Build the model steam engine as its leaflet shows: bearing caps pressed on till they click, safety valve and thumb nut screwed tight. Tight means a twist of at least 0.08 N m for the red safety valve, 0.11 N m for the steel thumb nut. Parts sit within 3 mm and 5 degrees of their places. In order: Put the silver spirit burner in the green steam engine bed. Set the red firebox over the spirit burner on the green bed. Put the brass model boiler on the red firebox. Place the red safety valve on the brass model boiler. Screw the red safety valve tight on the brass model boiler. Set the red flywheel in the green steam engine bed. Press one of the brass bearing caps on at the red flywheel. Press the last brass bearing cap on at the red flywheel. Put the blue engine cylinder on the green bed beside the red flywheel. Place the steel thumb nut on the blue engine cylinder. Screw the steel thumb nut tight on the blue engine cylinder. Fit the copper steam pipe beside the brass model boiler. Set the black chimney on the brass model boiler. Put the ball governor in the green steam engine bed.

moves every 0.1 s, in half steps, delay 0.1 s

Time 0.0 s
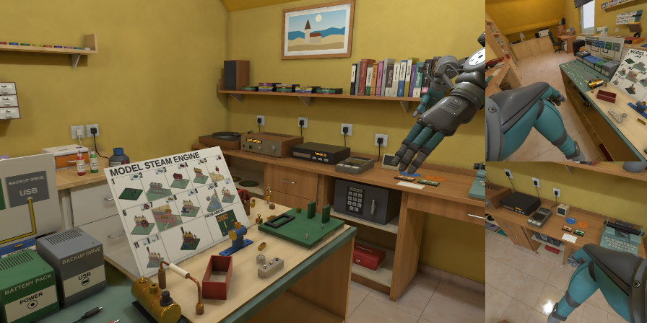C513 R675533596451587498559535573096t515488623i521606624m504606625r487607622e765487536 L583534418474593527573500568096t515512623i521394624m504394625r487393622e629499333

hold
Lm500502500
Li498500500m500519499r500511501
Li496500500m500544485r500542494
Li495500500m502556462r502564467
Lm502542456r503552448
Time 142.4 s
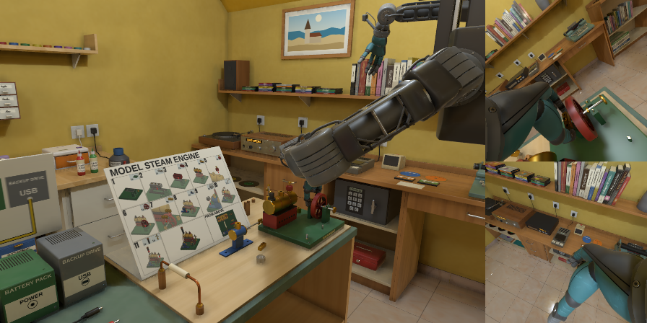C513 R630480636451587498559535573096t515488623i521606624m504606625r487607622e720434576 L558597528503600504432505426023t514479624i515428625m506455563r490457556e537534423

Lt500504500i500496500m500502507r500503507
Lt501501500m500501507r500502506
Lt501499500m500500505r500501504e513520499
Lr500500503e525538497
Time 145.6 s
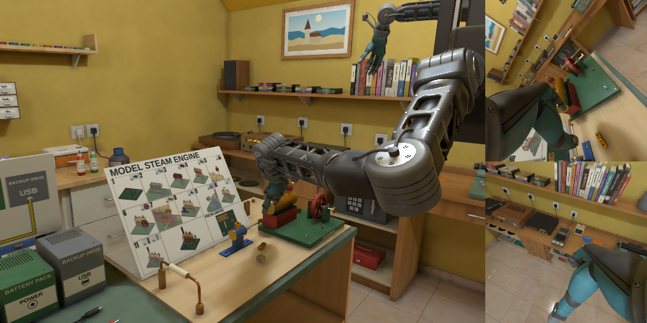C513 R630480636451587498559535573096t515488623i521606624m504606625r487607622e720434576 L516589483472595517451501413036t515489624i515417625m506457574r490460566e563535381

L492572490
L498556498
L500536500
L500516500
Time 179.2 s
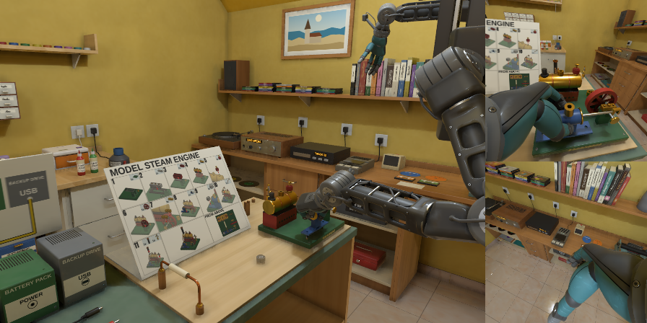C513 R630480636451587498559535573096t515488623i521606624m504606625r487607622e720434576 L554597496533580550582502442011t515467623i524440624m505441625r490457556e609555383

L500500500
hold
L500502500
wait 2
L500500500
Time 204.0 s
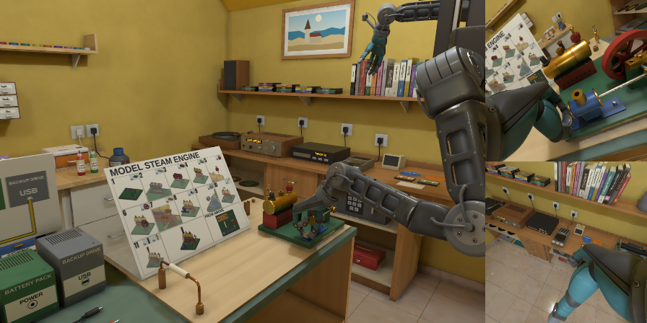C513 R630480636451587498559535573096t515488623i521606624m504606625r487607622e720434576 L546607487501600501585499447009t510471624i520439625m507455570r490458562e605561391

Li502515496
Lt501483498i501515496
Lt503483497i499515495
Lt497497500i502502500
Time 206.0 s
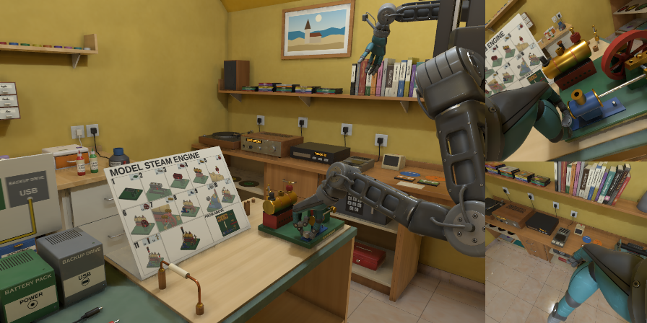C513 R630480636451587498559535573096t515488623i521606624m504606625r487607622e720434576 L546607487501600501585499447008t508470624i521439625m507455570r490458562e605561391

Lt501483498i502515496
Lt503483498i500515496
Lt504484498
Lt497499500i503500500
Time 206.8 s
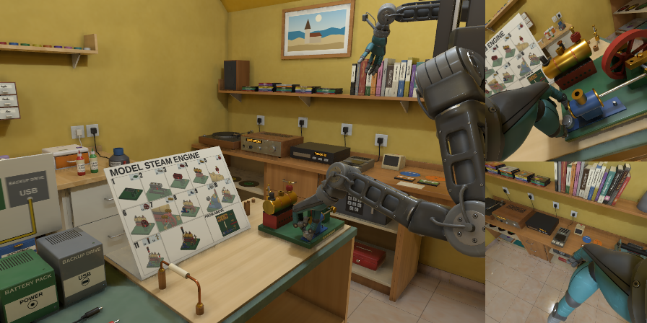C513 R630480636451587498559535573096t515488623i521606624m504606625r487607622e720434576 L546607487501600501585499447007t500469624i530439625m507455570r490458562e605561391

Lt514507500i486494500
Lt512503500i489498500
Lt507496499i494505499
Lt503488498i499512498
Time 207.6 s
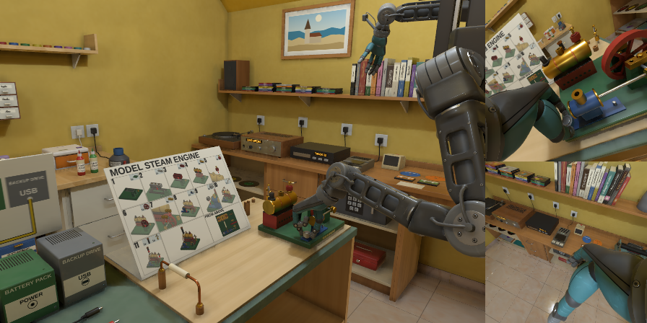C513 R630480636451587498559535573096t515488623i521606624m504606625r487607622e720434576 L546607487501600501585499447010t513472624i516438625m507455570r490458562e605560391

Lt498485496i504514495
Lt498484496i504514495
Lt498483496i504515495
Lt499483497i502515496
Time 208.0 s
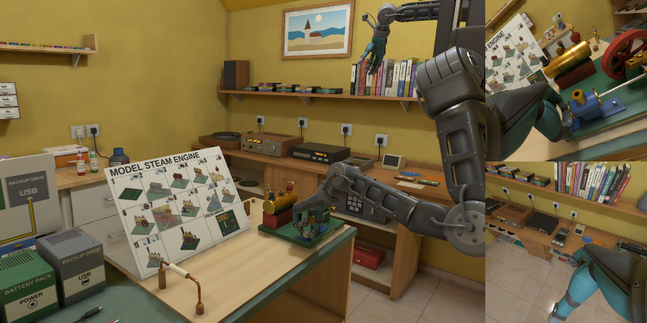C513 R630480636451587498559535573096t515488623i521606624m504606625r487607622e720434576 L546607487501600501585499447008t508470624i522439625m507455570r490458562e605561391

Lt501483498i500515496
Lt503483498i498515496
Lt497497500i503502500
Lt496500499i505499499
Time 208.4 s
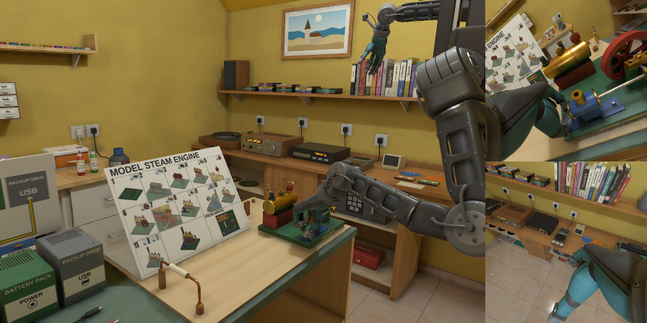C513 R630480636451587498559535573096t515488623i521606624m504606625r487607622e720434576 L546607487501600501585499447003t502467625i527443625m507455570r490458562e605561391

Lt496501499i504497499
Lt501504500i500495500
Lt507507500i493493500
Lt513508500i488493500
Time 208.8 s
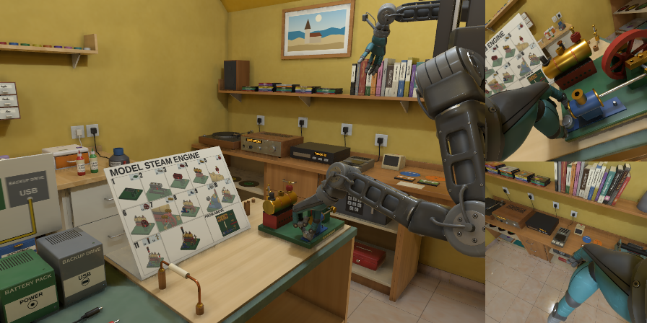C513 R630480636451587498559535573096t515488623i521606624m504606625r487607622e720434576 L546607487501600501585499447009t502471624i528438625m507455570r490458562e605561391

Lt513506500i487495500
Lt509499500i492501500
Lt505491498i497509498
Lt503485497i501515497
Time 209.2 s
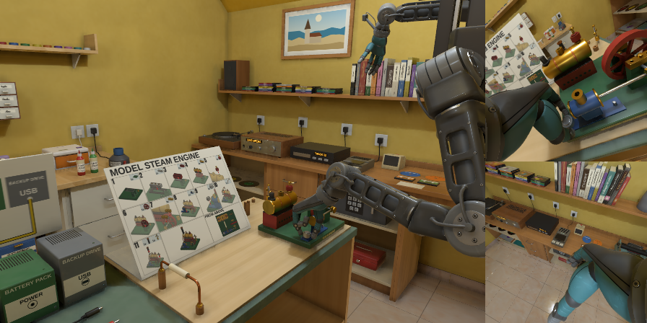C513 R630480636451587498559535573096t515488623i521606624m504606625r487607622e720434576 L546607487501600501585499447012t515473624i516436625m507455570r490458562e605561391

Lt499485496i502515496
Lt498486497
Li503514496
Lt498485497
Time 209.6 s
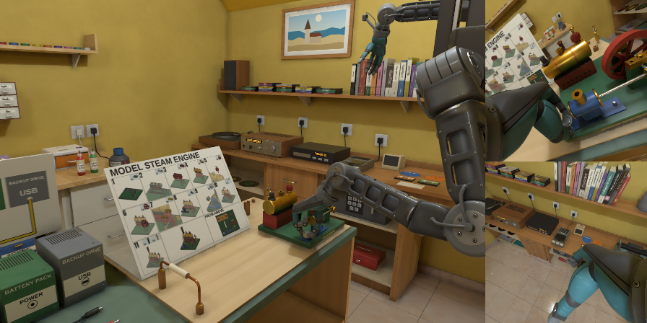C513 R630480636451587498559535573096t515488623i521606624m504606625r487607622e720434576 L546607487501600501585499447010t512471624i517438625m507455570r490458562e605561391

Li504514496
Lt499483496i504514495
Lt499483497i503515495
Lt501483497i501515495
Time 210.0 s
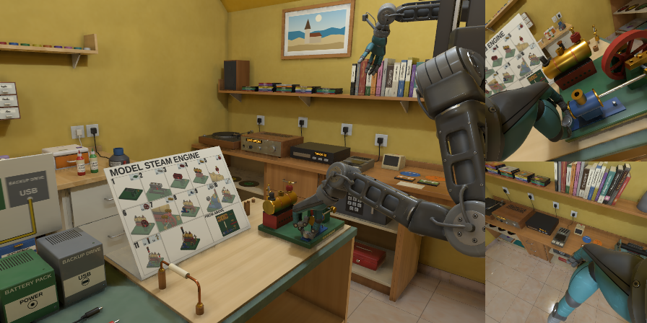C513 R630480636451587498559535573096t515488623i521606624m504606625r487607622e720434576 L546607487501600501585499447006t506469624i524440625m507455570r490458562e605561391

Lt503483498i499515496
Lt498497500i503502500
Lt496500500i503499500
Lt496502500i504497500
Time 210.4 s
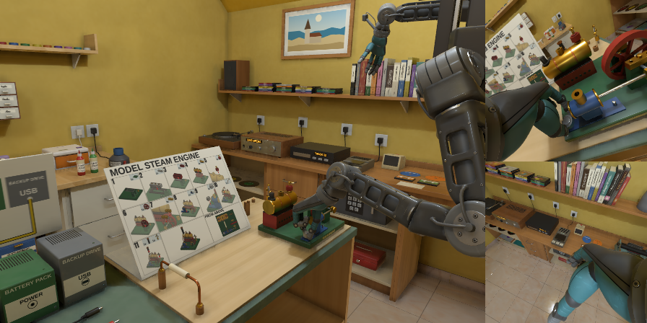C513 R630480636451587498559535573096t515488623i521606624m504606625r487607622e720434576 L546607487501600501585499447003t501467624i529443625m507455570r490458562e605560391

Lt499503500i502496500
Lt505506500i496494500
Lt511508500i489493500
Lt514507500i486494500
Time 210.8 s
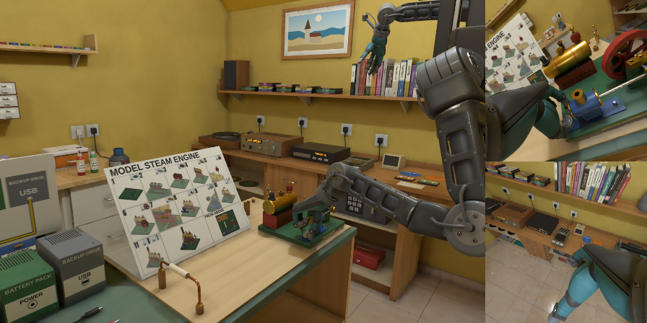C513 R630480636451587498559535573096t515488623i521606624m504606625r487607622e720434576 L546607487501600501585499447011t504472624i526436625m507455570r490458562e605561391

Lt511502500i490498500
Lt506494499i495506499
Lt503487497i500513497
Lt502484496i502515496
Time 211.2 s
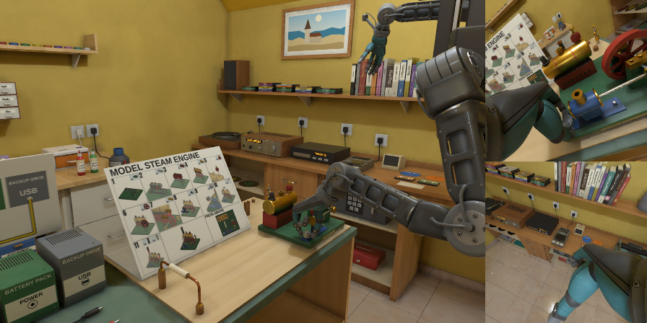C513 R630480636451587498559535573096t515488623i521606624m504606625r487607622e720434576 L546607487501600501585499447011t515472624i516437625m507455570r490458562e605561391

Lt498486497i502514496
Lt498486497i502514496
Lt498486497i503514496
Lt498485496i504514495
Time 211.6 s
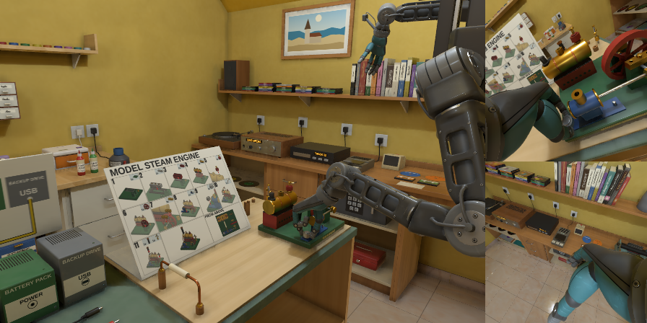C513 R630480636451587498559535573096t515488623i521606624m504606625r487607622e720434576 L546607487501600501585499447010t512472624i517438625m507455570r490458562e605560391

Lt498484496i504515495
Lt498483496i503515495
Lt500482497
Li500515496
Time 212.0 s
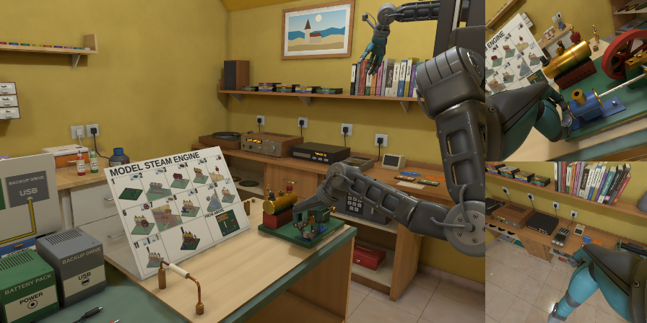C513 R630480636451587498559535573096t515488623i521606624m504606625r487607622e720434576 L546607487501600501585499447006t505469624i524441625m507455570r490458562e605561391

L498500500t503483498
Lt497498500i504501500
Lt495500500i505498500
Lt497502500i504497500
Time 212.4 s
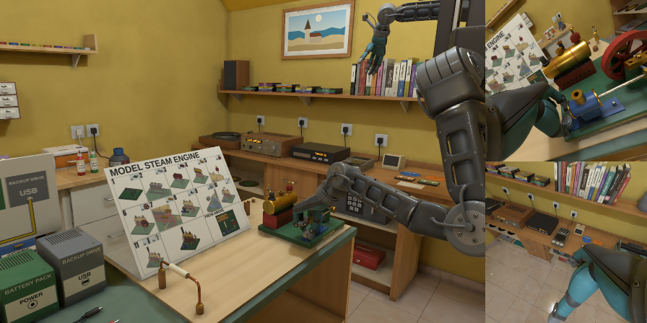C513 R630480636451587498559535573096t515488623i521606624m504606625r487607622e720434576 L546607487501600501585499447004t501468624i529442625m507455570r490458562e605561391

Lt501504500i498495500
Lt509507500i492493500
Lt514507500i487493500
Lt513504500i488496500
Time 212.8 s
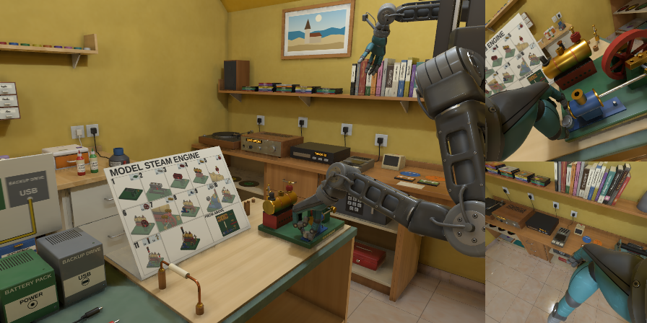C513 R630480636451587498559535573096t515488623i521606624m504606625r487607622e720434576 L546607487501600501585499447013t507473625i523435625m507455570r490458562e605561391

Lt508498499i493503499
Lt504490498i498510498
Lt502485497i501515497
Lt499486496i502514496
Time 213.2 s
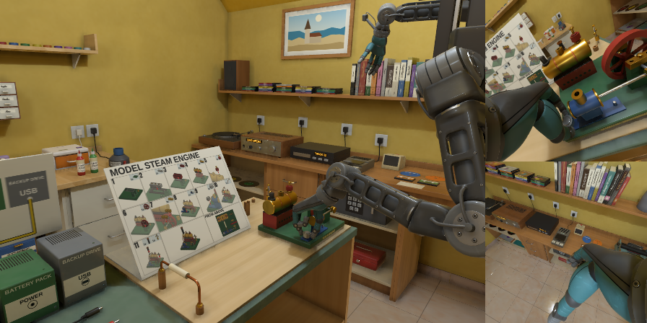C513 R630480636451587498559535573096t515488623i521606624m504606625r487607622e720434576 L546607487501600501585499447010t515472624i516437625m507455570r490458562e605561391

Lt498486497
Lt497486496i503513495
Lt498485496
Lt498484497i504514496
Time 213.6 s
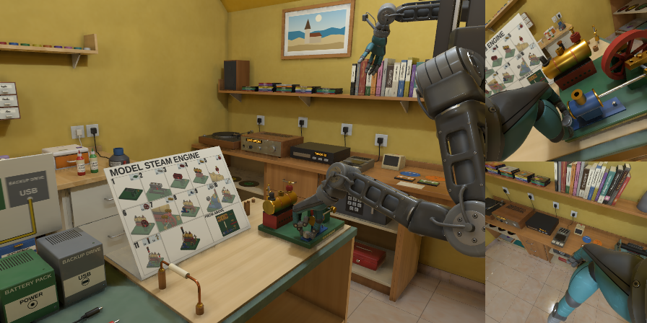C513 R630480636451587498559535573096t515488623i521606624m504606625r487607622e720434576 L546607487501600501585499447009t511471624i518438625m507455570r490458562e605561391

Lt499483497i504514496
Lt500483497i503515496
Lt502483497i501515496
Lt503483497
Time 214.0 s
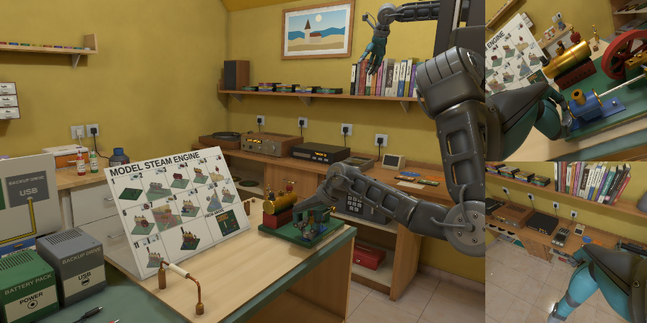C513 R630480636451587498559535573096t515488623i521606624m504606625r487607622e720434576 L546607487501600501585499447004t504468624i526442625m507455570r490458562e605561391

Lt497497500i502501500
Lt496500500i503498500
Lt496502500i504497500
Lt500503500i501496500
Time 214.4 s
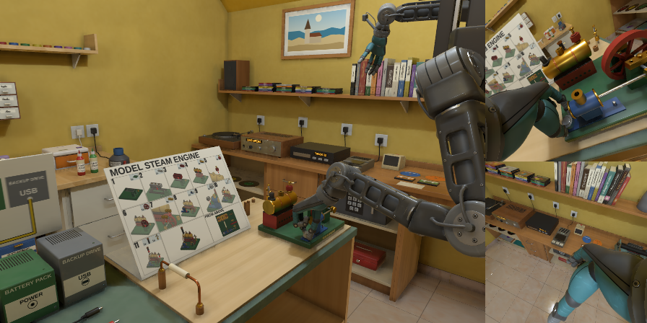C513 R630480636451587498559535573096t515488623i521606624m504606625r487607622e720434576 L546607487501600501585499447004t499467624i530442625m507455570r490458562e605561391

Lt506507500i495493500
Lt512508500i488493500
Lt514506500i487494500
Lt510501499i491500499
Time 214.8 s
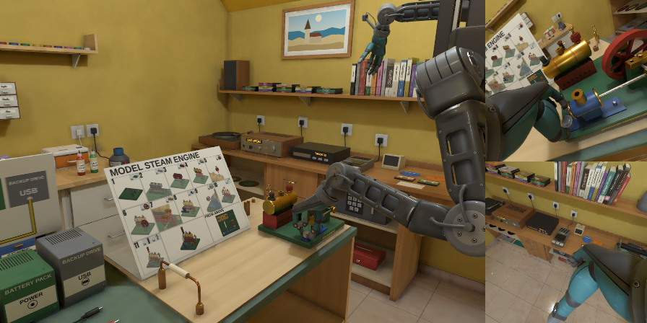C513 R630480636451587498559535573096t515488623i521606624m504606625r487607622e720434576 L546607487501600501585499447015t510475624i520434625m507455570r490458562e605561391

Lt505493498i496507498
Lt502486497i500514497
Lt502484497i502515497
Lt499486497
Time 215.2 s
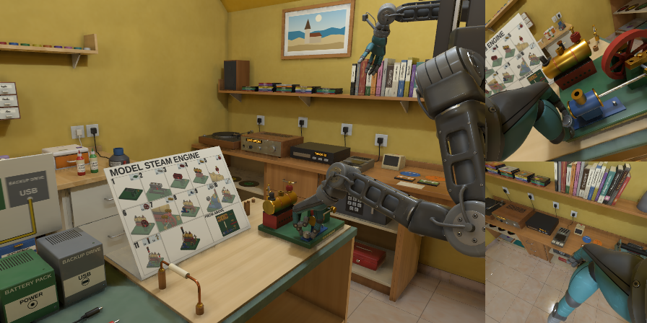C513 R630480636451587498559535573096t515488623i521606624m504606625r487607622e720434576 L546607487501600501585499447011t514472624i516438625m507455570r490458562e605561391

Lt498486497i503514496
L500502500t498485496i503514495
Lt498484496i504514495
Lt498483497
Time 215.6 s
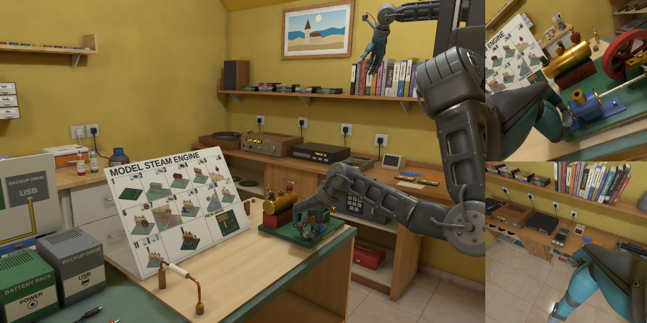C513 R630480636451587498559535573096t515488623i521606624m504606625r487607622e720434576 L546607487501600501585499447010t511472624i519439625m507455570r490458562e605561391

Lt499482497i503515495
Lt500482497
Lt502482497i500515496
Li498514496
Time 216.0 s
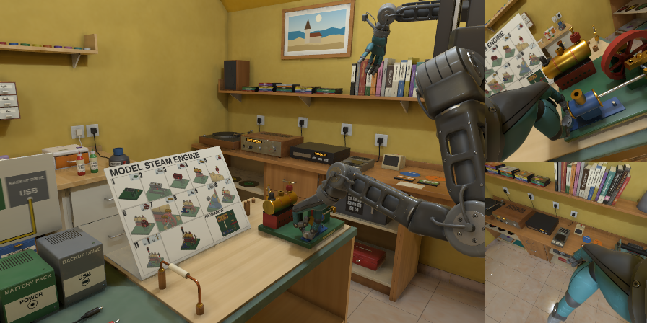C513 R630480636451587498559535573096t515488623i521606624m504606625r487607622e720434576 L546607487501600501585499447003t503467624i526442625m507455570r490458562e605561391

Lt498499500i504500500
Lt496502500i505497500
Lt498503500i503496500
Lt503506500i498494500
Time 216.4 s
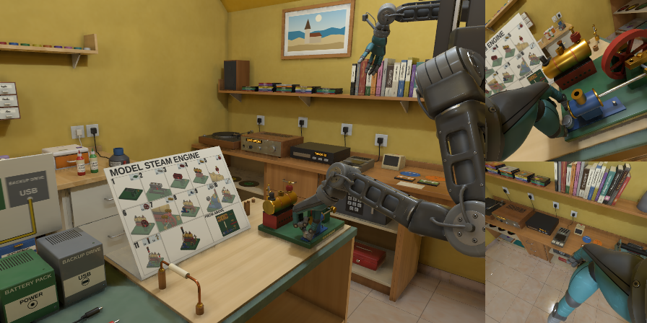C513 R630480636451587498559535573096t515488623i521606624m504606625r487607622e720434576 L546607487501600501585499447004t499468624i531441625m507455570r490458562e605561391

Lt510508500i491493500
Lt514507500i486493500
Lt512503500i488497500
Lt507496499i494504499
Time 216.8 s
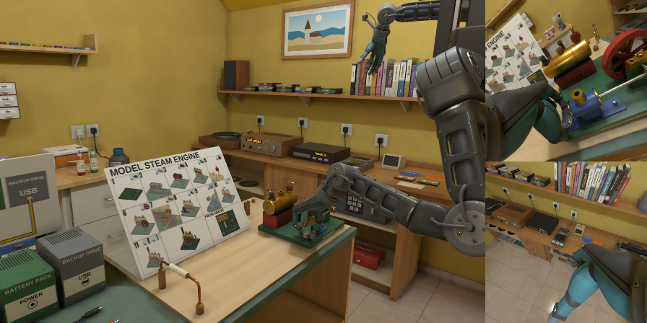C513 R630480636451587498559535573096t515488623i521606624m504606625r487607622e720434576 L546607487501600501585499447016t512475624i518433625m507455570r490458562e605561391

Lt503488498i499512498
Lt502484497i502516496
Lt499486497i502514496
Lt498486497
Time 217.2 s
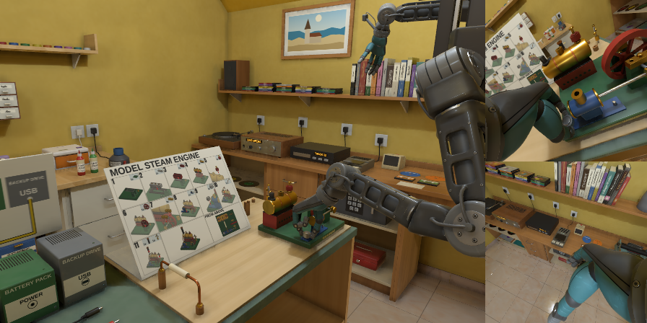C513 R630480636451587498559535573096t515488623i521606624m504606625r487607622e720434576 L546607487501600501585499447010t514472624i516438625m507455570r490458562e605561391

Li503513496
Lt498485497i504514496
Lt498484497
Lt499483497i503515496
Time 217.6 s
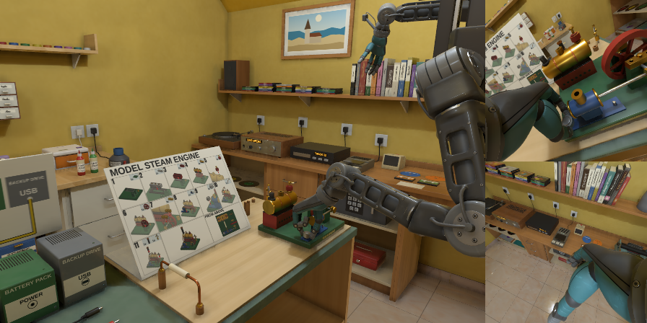C513 R630480636451587498559535573096t515488623i521606624m504606625r487607622e720434576 L546607487501600501585499447008t509471624i521439625m507455570r490458562e605561391

Lt500483497
Lt502483497i501515495
Lt503483497
Lt497497500i503502500
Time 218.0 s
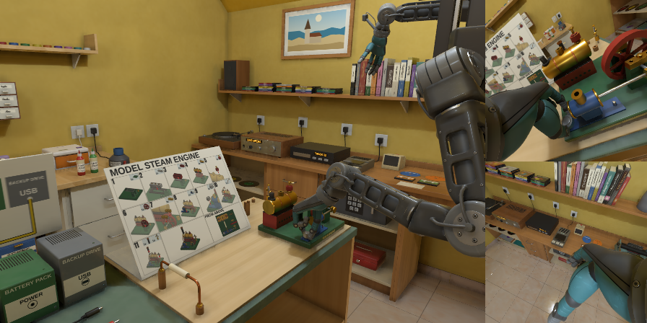C513 R630480636451587498559535573096t515488623i521606624m504606625r487607622e720434576 L546607487501600501585499447003t503467624i527443625m507455570r490458562e605561391

Lt496500500i504498500
Lt496502500
Lt501504500i500495500
Lt507507500i493493500
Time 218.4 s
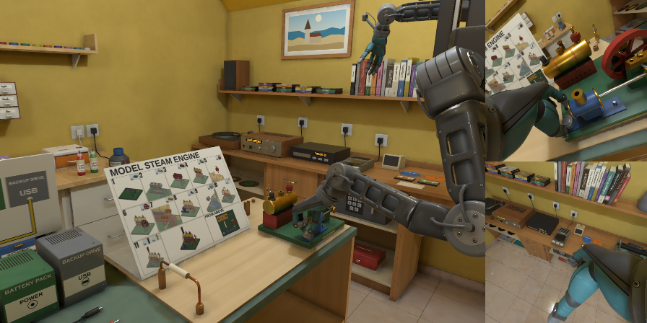C513 R630480636451587498559535573096t515488623i521606624m504606625r487607622e720434576 L546607487501600501585499447005t499468624i530440625m507455570r490458562e605561391

Lt513508500i488493500
Lt513506500i487495500
Lt509500499i492501499
Lt505491498i497509498
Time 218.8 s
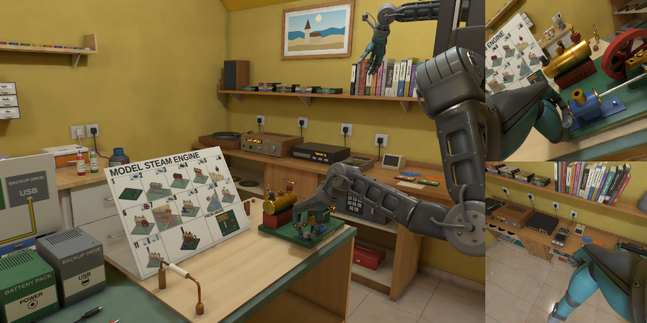C513 R630480636451587498559535573096t515488623i521606624m504606625r487607622e720434576 L546607487501600501585499447015t514475624i516434625m507455570r490458562e605561391

Lt503485497i501515497
Lt499485497i502515497
Li502514496
Lt498485496i503514495
Lt498485496
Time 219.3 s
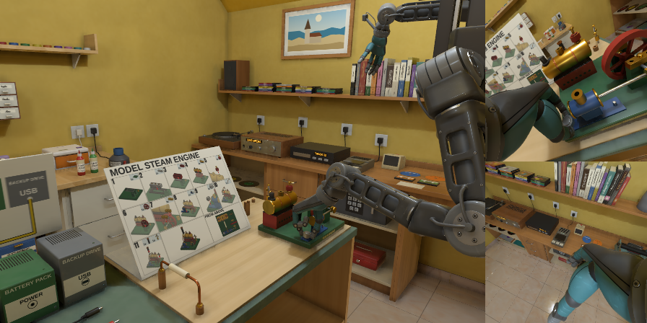C513 R630480636451587498559535573096t515488623i521606624m504606625r487607622e720434576 L546607487501600501585499447011t513472624i516438625m507455570r490458562e605561391

Lt498484496i504514495
Lt499483497i504514496
Lt499482497i503515496
Lt500482497
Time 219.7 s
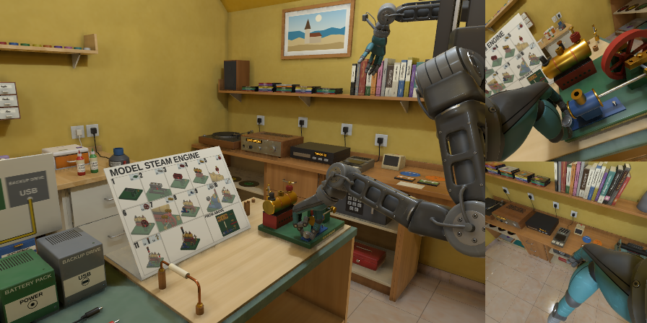C513 R630480636451587498559535573096t515488623i521606624m504606625r487607622e720434576 L546607487501600501585499447008t507470624i523439625m507455570r490458562e605561391

Li499515495
Lt497497500i503502500
Lt497499500i505500500
Lt496501500i505498500
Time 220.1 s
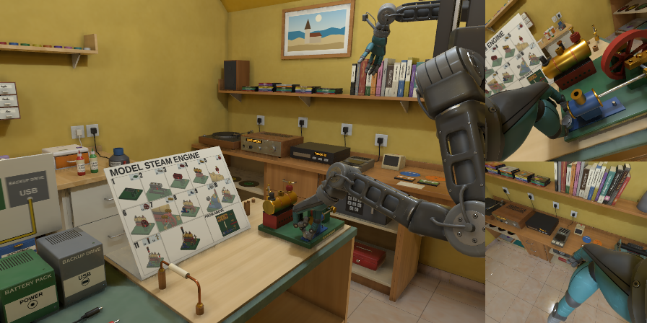C513 R630480636451587498559535573096t515488623i521606624m504606625r487607622e720434576 L546607487501600501585499447003t501467624i527442625m507455570r490458562e605561391

Lt499503500i502497500
Lt505506500i496494500
Lt511508500i489492500
Lt514507500i486494500
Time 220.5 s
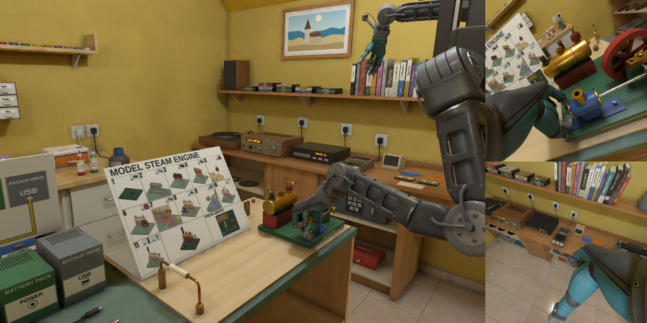C513 R630480636451587498559535573096t515488623i521606624m504606625r487607622e720434576 L546607487501600501585499447009t502471624i528438625m507455570r490458562e605561391

Lt511502499i490498499
Lt506494499i495506499
Lt503487498i500513497
Lt501485497i501515496
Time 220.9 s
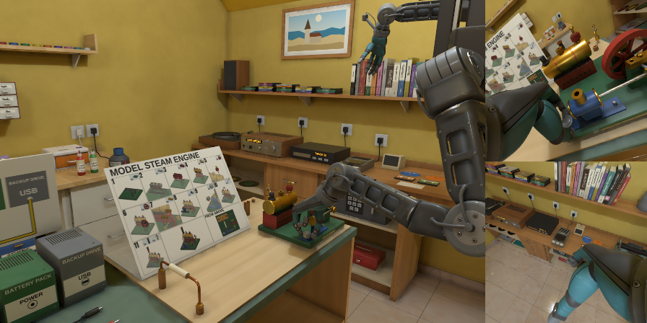C513 R630480636451587498559535573096t515488623i521606624m504606625r487607622e720434576 L546607487501600501585499447012t515473624i516436625m507455570r490458562e605561391

Lt498486497i502514496
Li503513496
Lt498486497
Lt498485497i504514496
